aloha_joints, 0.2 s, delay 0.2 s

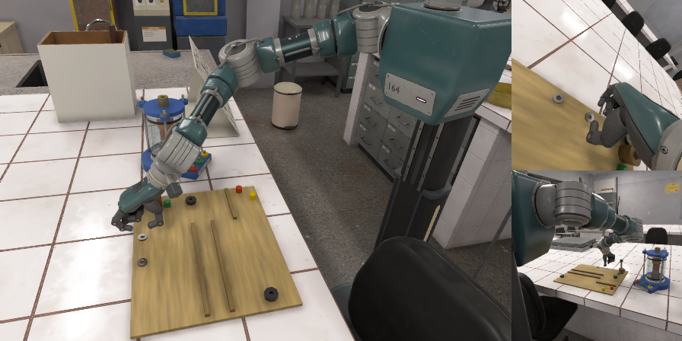R joints 69 33 -95 71 40 -54 74, 684 -174 38, -1 -1 -100, 96 -26 0, 19, tips 16 23 107, 17 71 108, 6 43 74, -10 40 66, -21 39 59. Torso joints 817. Base. Camera 785 510 644, -43 -72 -55, -87 49 4
[1.211, 0.581, -1.653, 1.233, 0.695, -0.935, 1.299, 0.19, 0.016, 0.023, 0.107, 0.017, 0.071, 0.108, 0.006, 0.043, 0.074, -0.010, 0.040, 0.066, -0.021, 0.039, 0.059, 0.817, 0.000, 0.000, 0.000]

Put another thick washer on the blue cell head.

[1.196, 0.570, -1.652, 1.212, 0.681, -0.919, 1.305, 0.19, 0.016, 0.024, 0.107, 0.017, 0.071, 0.108, 0.006, 0.043, 0.074, -0.010, 0.041, 0.065, -0.021, 0.039, 0.059, 0.817, 0.000, 0.000, 0.000]
